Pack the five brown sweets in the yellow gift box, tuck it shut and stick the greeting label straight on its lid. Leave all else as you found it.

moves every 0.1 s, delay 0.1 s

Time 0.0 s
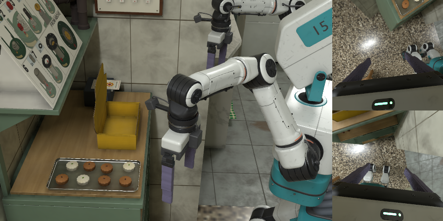C534 R551688600500600500542500591128e620635625 L512683445500600500542500591128e563631497

hold
R500498500 L500498500
R500493500e500493500 L500493500e500493500
R500487500e500486500 L500487500e500486500
R500481500e500481500 L500481500e500481500
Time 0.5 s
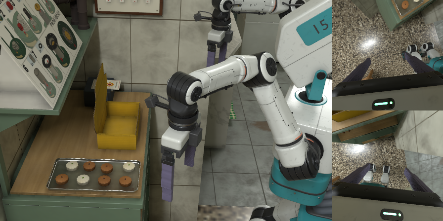C534 R551686600500600500542500591128e620634625 L512681445500600500542500591128e563630497

R500476500e500480499 L500476500e500480499
R500476500e499479499 L500476500e500480499
R500478500e500480499 L500478500e500480499
R500481500e500480500 L500481500e500480500
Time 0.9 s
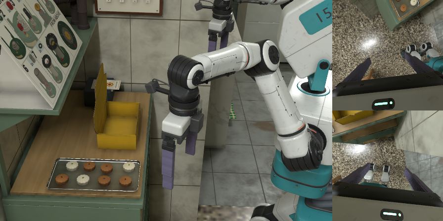C534 R551676600500600500542500591128e620625625 L512671445500600500542500591128e563621497

R500480500e500480500 L500480500e500480500
R500481500e500480501 L500481500e500480501
R500480500e500480500 L500479500e500480500
R500480500e500480500 L500480500e500480500
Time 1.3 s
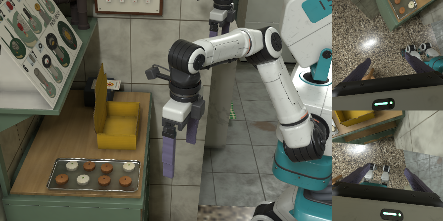C534 R551667600500600500542500591128e620616625 L512662445500600500542500591128e563612497

R500480500e500480500 L500481500e500480500
R500481500e500480501 L500481500e500480500
R500481500e500480501 L500480500e500480500
R500480500e500480500 L500480500e500480500
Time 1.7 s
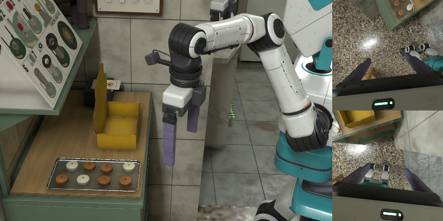C534 R551658600500600500542500591128e620607625 L512653445500600500542500591128e563603497

R500483500e501480501 L500483500e500480501
R500488500e501482502 L500489500e500482502
L500495500
hold
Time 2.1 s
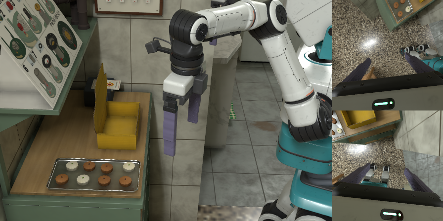C534 R551651600500600500542500591128e620599625 L512647445500600500542500591128e563595497

R500500500
hold
hold
hold
R499500499
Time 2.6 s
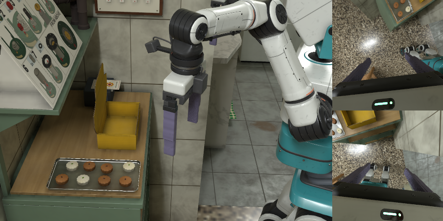C534 R551652600500600500542500591128e620598626 L512647445500600500542500591128e563594497

R498502497499501500500
R496504494497503501500
R494506491495504502500
R493507487493506502500
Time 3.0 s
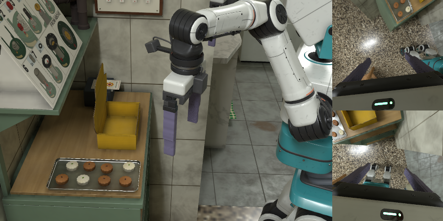C534 R550653598499600497545503589128e620599626 L512647445500600500542500591128e563594497

R491508484491508502500
R488509480489509502500e494510510
R487510477487511501500e492512512
R487510474485513501500e493512512
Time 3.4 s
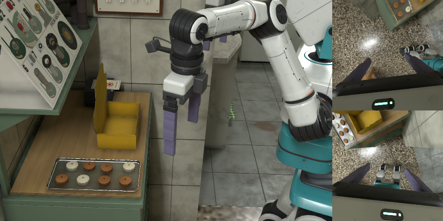C534 R545657590495598483555517582128e618601629 L512647444500600500542500591128e563594497

R486508470483515500500e494513513
R485506468481517499500e493515514
R484503466479519498500e493517515
R484500465477520495500e493520516
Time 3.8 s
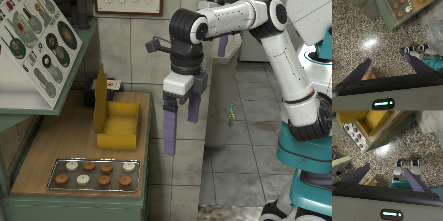C534 R539660576490591459573534559128e614607634 L512647445500600500542500591128e563594497

R484496465475522493500e493521516
R483492466473524490500e495522517
R482487469470525488500e495524517
R481482473468525485500e496526517
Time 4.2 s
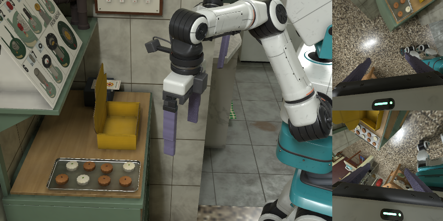C534 R532658561482572433592537515128e611616640 L512647445500600500542500591128e563594497

R480478478466526482500e497527517
R478476485465526478500e498529517
R476474492463526475500e499531517
R474473501461526473500e501533517
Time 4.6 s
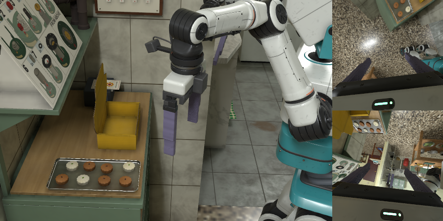C534 R525650552471544415595508471128e609627647 L512647445500600500542500591128e563594497

R473474511459524471500e502533515
R472478521457523470500e506533515
R475484524457520468500e504533512
R480490522458515468500e503530509
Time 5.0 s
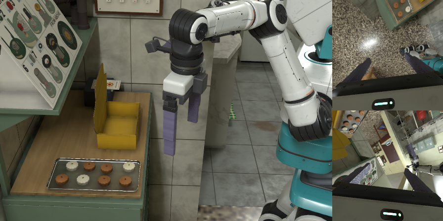C534 R511638558446506416562435456128e610641654 L512647445500600500542500591128e563594497

R482495522459513468500e503528507 L500500500
R483500526458512469500
R485504530457511470500
R486508533456510470500
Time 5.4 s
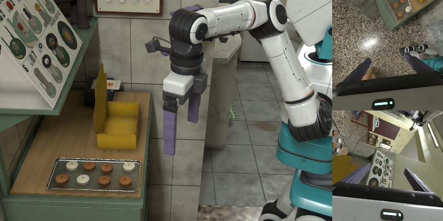C534 R503637568429488431513401503128e612653657 L512647445500600500542500591128e563594497

R488512534456509471500e507527504
R490517535456509473500e508526503
R493519533456508475500e508525502
R495522533456508476500e508523501
